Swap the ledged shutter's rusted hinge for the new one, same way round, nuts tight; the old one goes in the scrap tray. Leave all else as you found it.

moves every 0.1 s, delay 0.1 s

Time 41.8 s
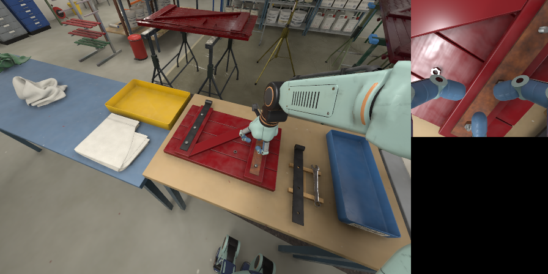C554 R550624331500600508591503459035t500475632i522513632m478513632e551518252

R512503502496549502500
R512502502496546502500
R511504501496540501500
R508506500498529500500
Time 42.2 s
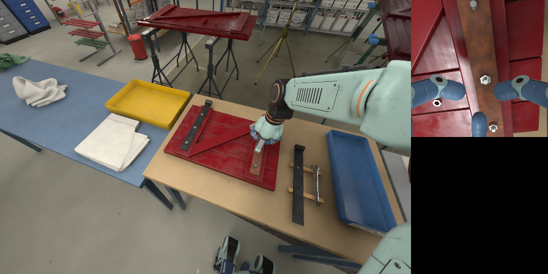C554 R555625332500600502541502409035t500475632i522513632m478513632e553520255

R504508500499517500500
R501506500499508500500
hold
hold
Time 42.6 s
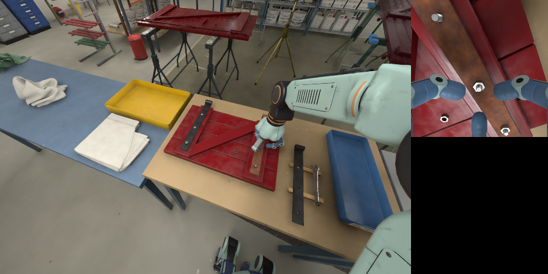C554 R557628332500600500519500402035t500475632i522513632m478513632e554522258

hold
R501504500t500506500i496498500m504498500
R501509501500501499500
R501511501501502499500t500505500i496497500m504498500
R500511501t500503500i496497500m504498500
